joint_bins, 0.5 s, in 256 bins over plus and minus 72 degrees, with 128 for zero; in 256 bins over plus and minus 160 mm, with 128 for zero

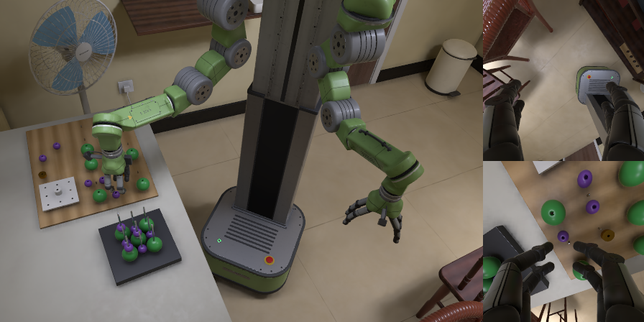R joints 25 -16 66 46 140 119 -86, 457 -374 901, 0 0 -100, -93 -35 0, 30, tips 18 -23 147, 18 23 147, -18 23 146, -18 -23 146. L joints 40 -38 79 71 59 -146 108, 334 411 987, 0 0 -100, 0 -100 0, 126, tips 18 74 147, 18 -74 147, -18 -74 147, -18 74 147. Torso joints 808. Base. Camera 1145 232 1993, -65 -19 -74, -37 93 8

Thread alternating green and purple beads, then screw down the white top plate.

128 133 116 127 135 116 135 61 128 128 128 128 128 128 128 128 128 128 128 128 128 128 128 128 128 128 128 255 128 128 128 128 128 128 128 128 128 128 128 128 128 128 128 128
